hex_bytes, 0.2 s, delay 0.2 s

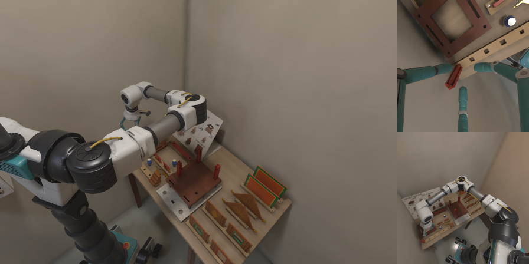R -321 835 842, -15 98 16, -37 9 -92, 42, tips 0 -27 200, 24 14 200, -24 14 199. Base. Camera 1037, 5 69 72, 100 -7 0

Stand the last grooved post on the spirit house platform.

72F84D8E780E7E295BC22800800800800800800800800800800800800
